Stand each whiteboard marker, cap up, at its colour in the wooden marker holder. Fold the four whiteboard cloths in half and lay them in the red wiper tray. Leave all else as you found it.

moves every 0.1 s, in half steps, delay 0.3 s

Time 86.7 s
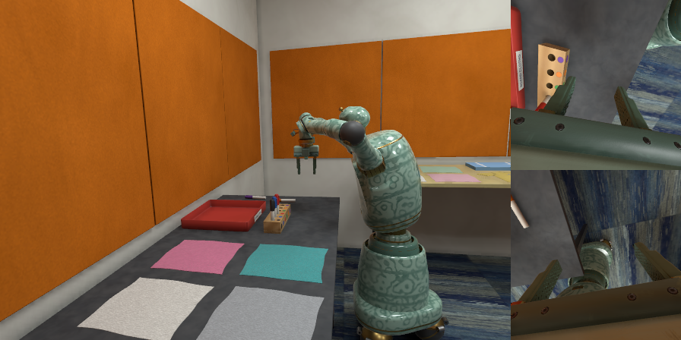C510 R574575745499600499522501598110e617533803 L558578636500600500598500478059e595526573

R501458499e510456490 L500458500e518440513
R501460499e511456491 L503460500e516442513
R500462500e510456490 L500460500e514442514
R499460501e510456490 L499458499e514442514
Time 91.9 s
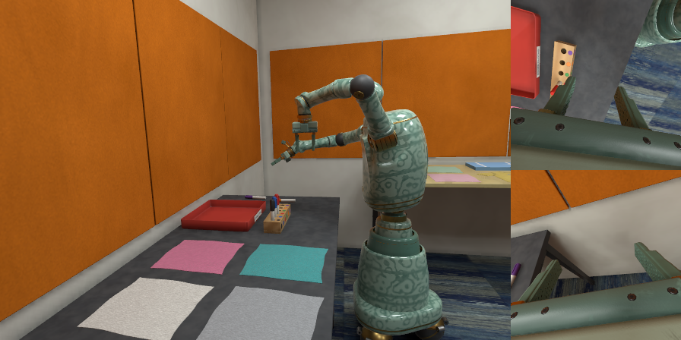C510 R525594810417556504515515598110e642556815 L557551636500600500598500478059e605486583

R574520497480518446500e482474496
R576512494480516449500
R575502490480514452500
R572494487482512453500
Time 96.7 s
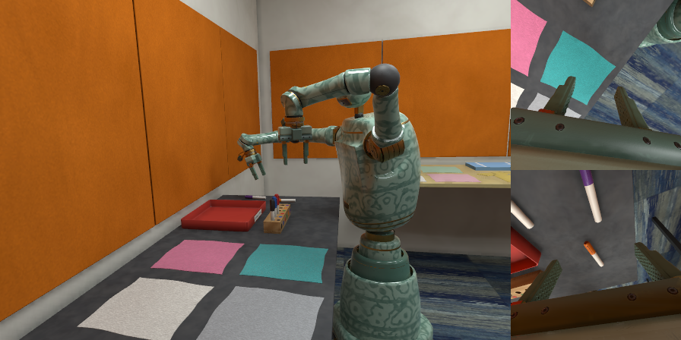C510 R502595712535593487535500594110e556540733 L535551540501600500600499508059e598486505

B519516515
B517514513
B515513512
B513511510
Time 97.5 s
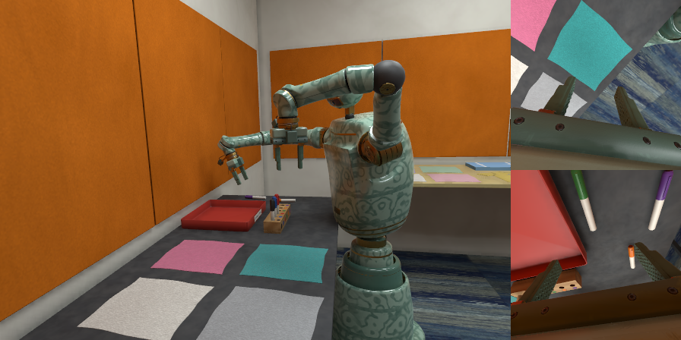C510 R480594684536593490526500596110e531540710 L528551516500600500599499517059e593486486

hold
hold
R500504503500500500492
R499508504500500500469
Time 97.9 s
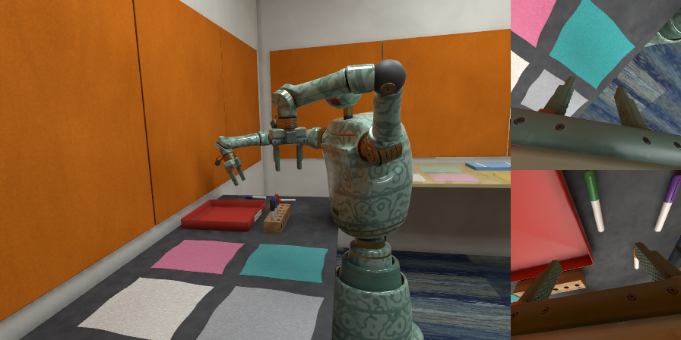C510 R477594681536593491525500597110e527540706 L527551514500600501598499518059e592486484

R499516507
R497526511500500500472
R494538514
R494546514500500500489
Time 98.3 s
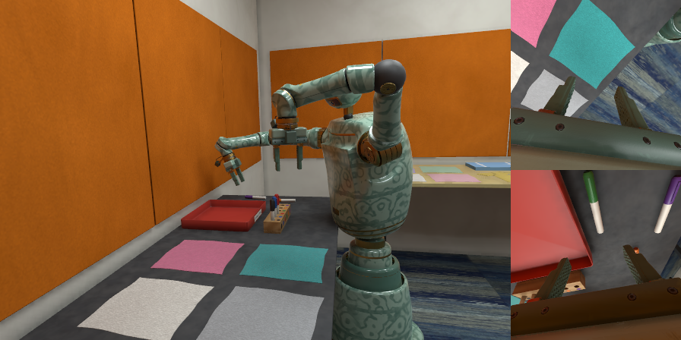C510 R477596682536593490525500597079e527540706 L527551514500600500598500518059e592486484

R494548511
R494548508500500500497
R496552507
R496552504
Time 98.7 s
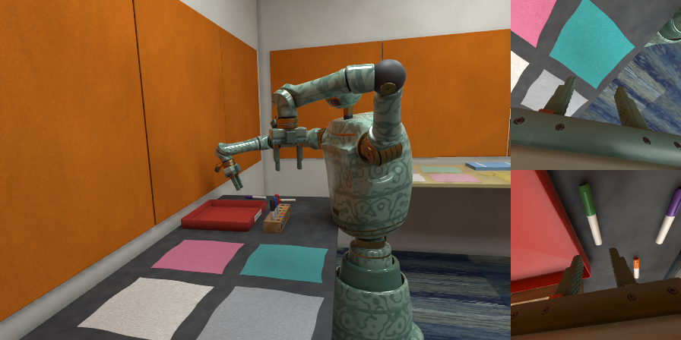C510 R476605685537593490526500597040e527544705 L527551514500600500598500518059e592486484

R497542503
R500532503
R500520500
R500510500
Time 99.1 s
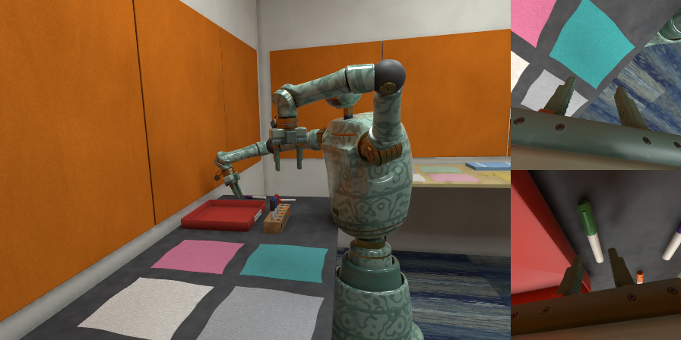C510 R475617686537592490526500597037e525550702 L527551514500600500598500518059e592486484

R501504499
hold
hold
hold
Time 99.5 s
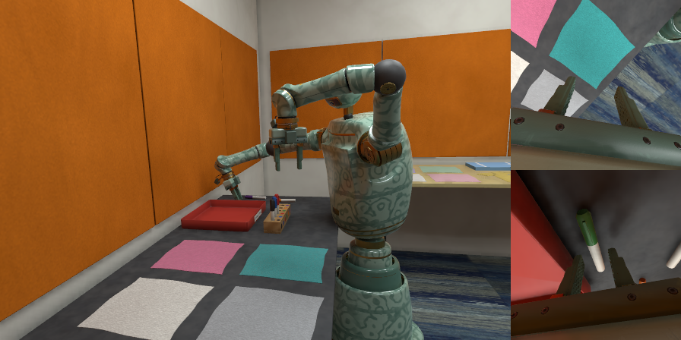C510 R475621686537593490526500597037e524553701 L527551514500600500598500518059e592486484

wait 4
R500500500
R499504501
R500508503
R501510501
R500510500
R500510500
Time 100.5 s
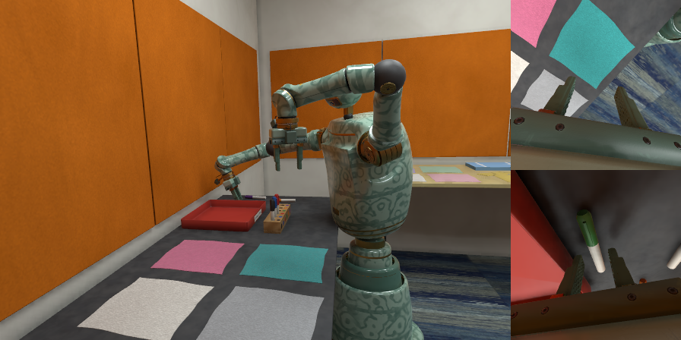C510 R474621686537593490526500597037e524553700 L527551514500600500598500518059e592486484

R501508499
R501508499
R500508500
R500508500
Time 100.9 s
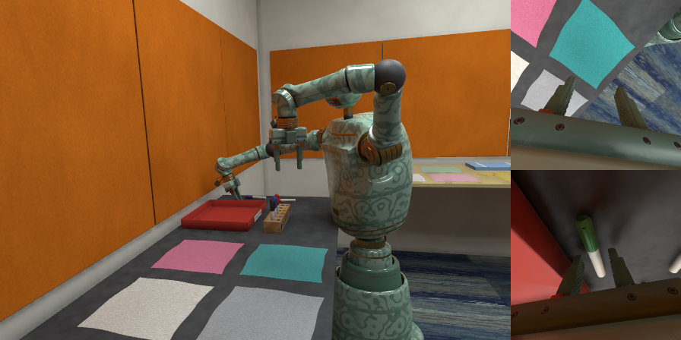C510 R474624687537593490526500597037e524555700 L527551514500600500598500518059e592486484

R501506501
R501504501
R500502500
R501502499
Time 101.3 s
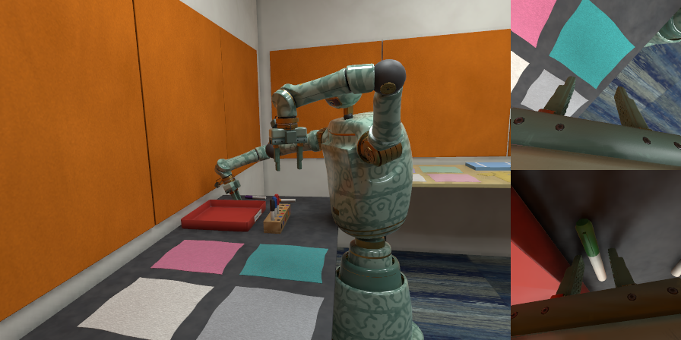C510 R474626687537593490526500597037e524556699 L527551514500600500598500518059e592486484

R501504499
R500498500
hold
hold
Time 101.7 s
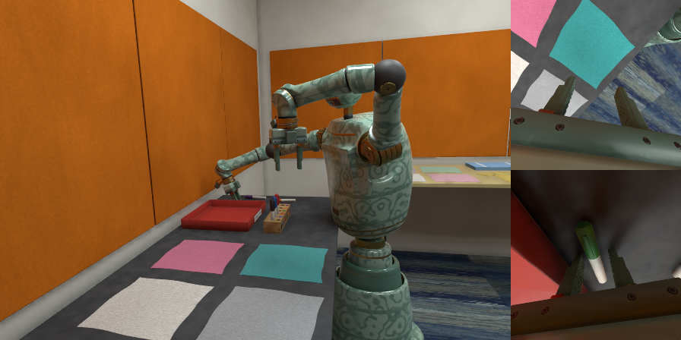C510 R474627687536593490526500597037e524556699 L527551514500600500598500518059e592486484

hold
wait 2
R501498499500500500493
R501498499500500500463
R501498501
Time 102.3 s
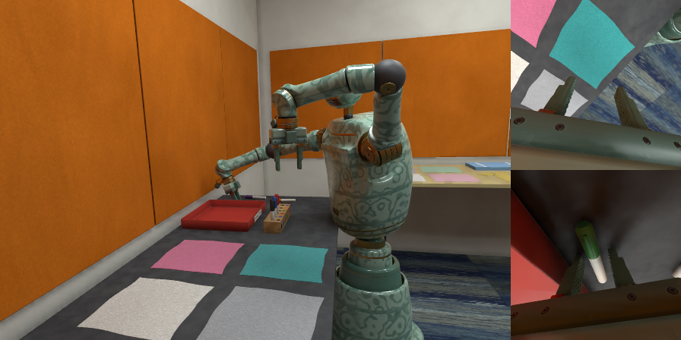C510 R474626687537593490526500597037e524556699 L527551514500600500598500518059e592486484

hold
hold
hold
hold
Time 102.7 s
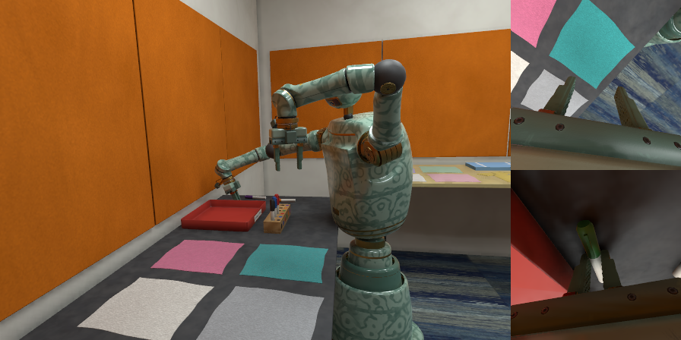C510 R474626686537593490526500597016e524556699 L527551514500600500598500518059e592486484

R501492499
R503484500501500501500
R503472500501500504500
R506460500
R510444499501498504500
R513434496501496507500
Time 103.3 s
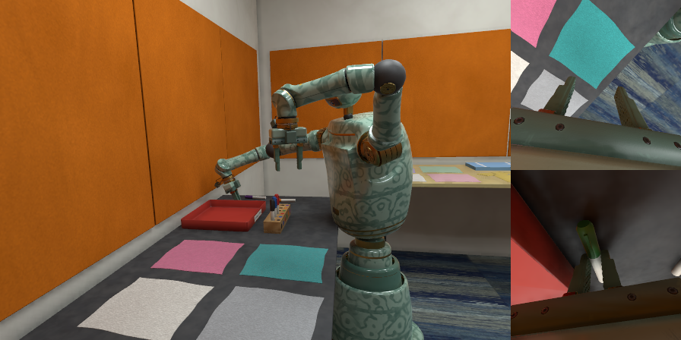C510 R474625686536593491526500597016e524555700 L527551514500600500598499518059e592486484

R518434493501492513500
R523442489500486517500
R524454479500482520500
R525466472500480520500
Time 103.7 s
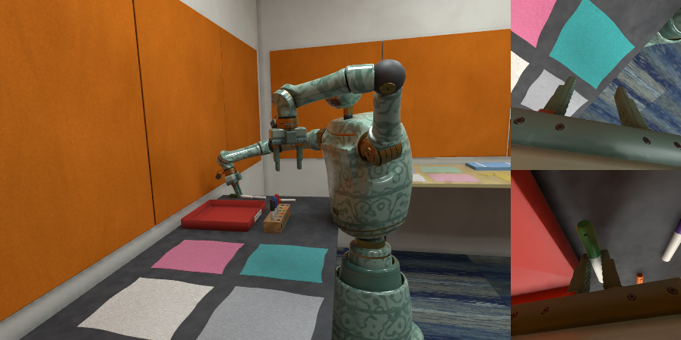C510 R476615686533594492524500597016e528549707 L527551514500600500598499518059e592486484

R521474467500478520500
R520480466499476518500
R520482466497476520500
R520482463497476520500
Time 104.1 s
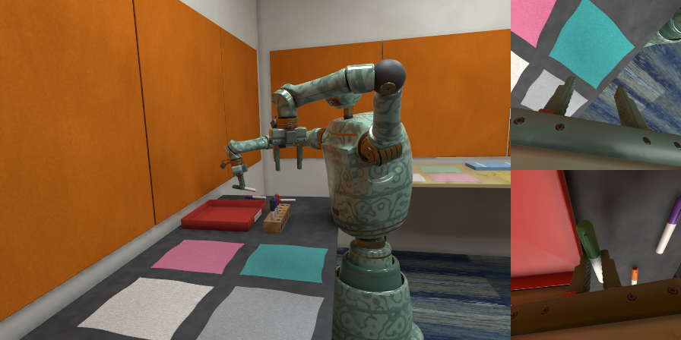C510 R481603682518598497511501599016e537544716 L527551514500600500598499518059e592486484

R520484463497476520500
R517486463497476520500
R518488462496476518500
R520488460496476518500
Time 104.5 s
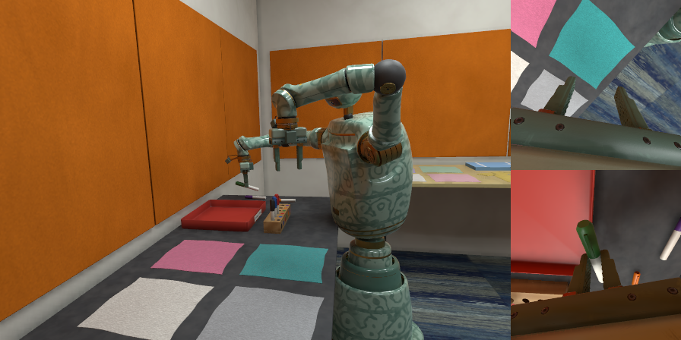C510 R486599674503600498492503600016e542543720 L527551514500600500598499518059e592486484

R520490460496476518500
R520492463496476518500
R521492462493476518500
R523492460493476518500
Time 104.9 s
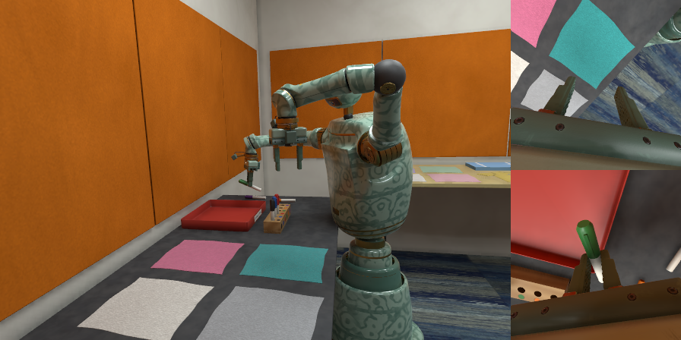C510 R490596666488599495474502596016e545543722 L527551514500600500598499518059e592486484

R523494463493476518500
R523496463492474517500
R523498463490474516500
R523498466489476514500
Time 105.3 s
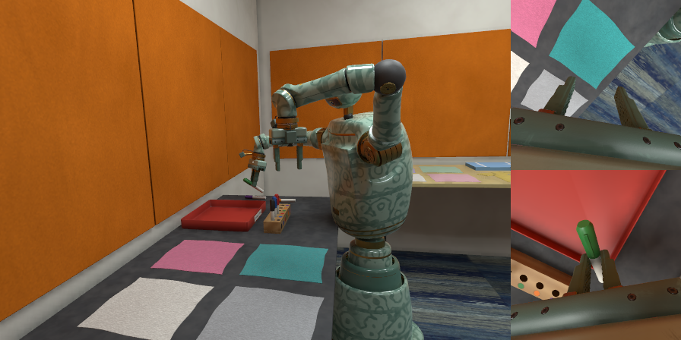C510 R494595658477597488458501591016e549544724 L527551514500600500598499518059e592486484

R524498467489476514500
R523498469487474513500
R523498469487474513500
R523498472486476511500
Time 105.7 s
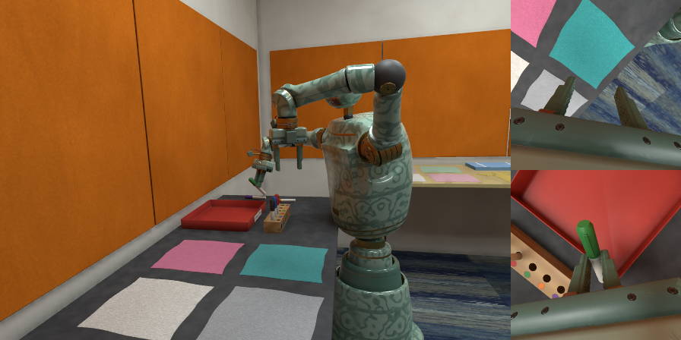C510 R499594649467591475440500580016e553544726 L527551514500600500598499518059e592486484

R524498470484476513500
R523498472483476511500
R523500472484476510500
R523500472484476510500
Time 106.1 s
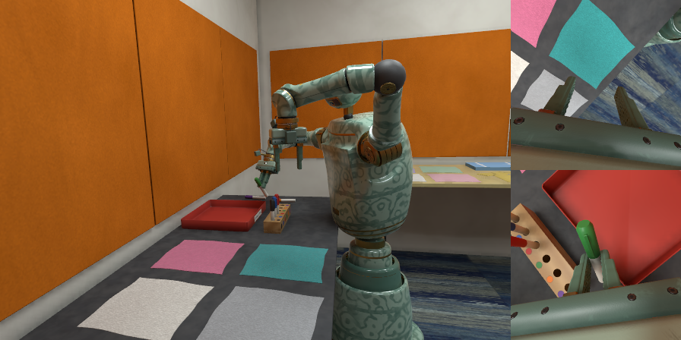C510 R504594642465585460425500567016e557544729 L527551514500600500598500518059e592486484

R523498472483476509500
R524498470483476509500
R525500469483476509500
R525500469482478507500
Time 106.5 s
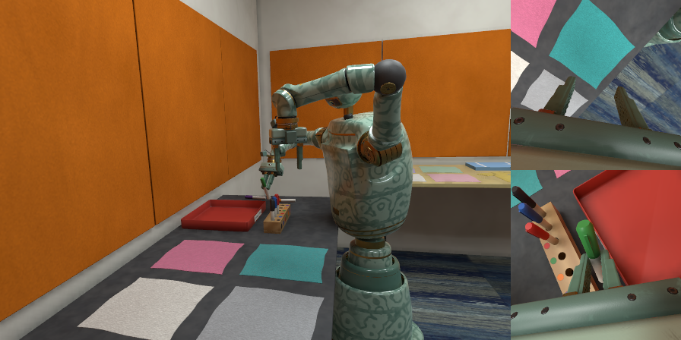C510 R509594636466576444414500552016e562544730 L527551514500600500598500518059e592486484

R523500469479478507500
R524500467479478507500
R525500466480478506500
R524502465480478506500
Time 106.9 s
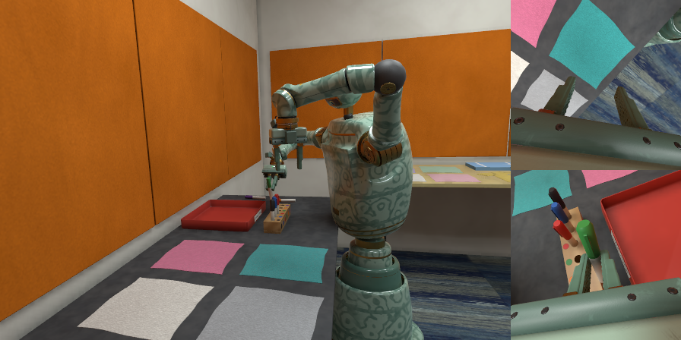C510 R514594629473565429407501536016e563544731 L527551514500600500598500518059e592486484

R523504466479480504500
R521506467480480503500
R518506473483484503500
R513504479486488503500
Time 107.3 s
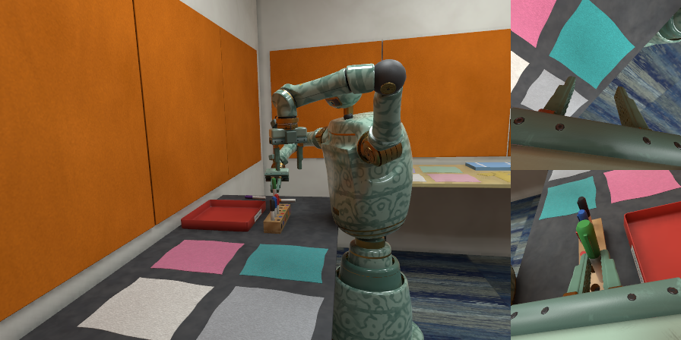C510 R519594622484552416402501520016e561547730 L527551514500600500598500518059e592486484

R510502484490490501500
R506500492494494500500
hold
R501500499499500501500
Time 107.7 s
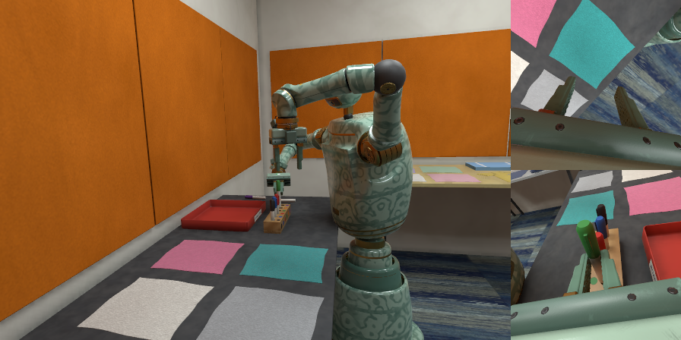C510 R523596616493540409400501508016e558552728 L527551514500600500598500518059e592486484

hold
hold
hold
R499500504
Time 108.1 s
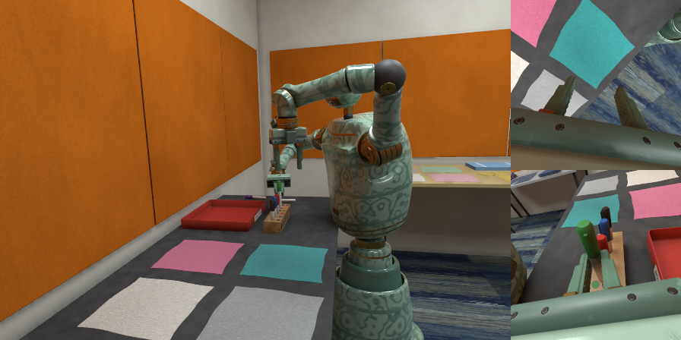C510 R523596614495537407400501505016e557554727 L527551514500600500598500518059e592486484

R497504508
R497506508
R497506506
R499508504
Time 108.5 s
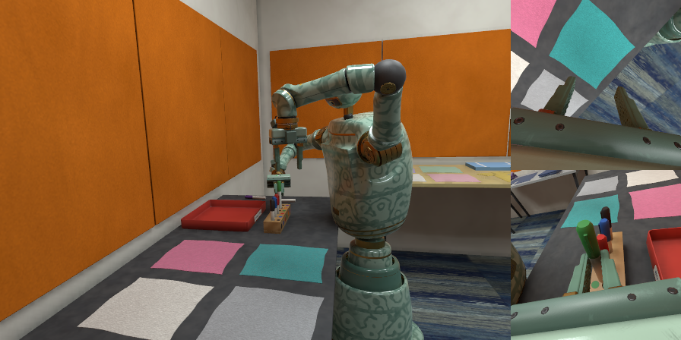C510 R523596615495537407400500505016e557554727 L527551514500600500598500518059e592486484

R500510503e496496499
R501510501
R500510500
R500510500
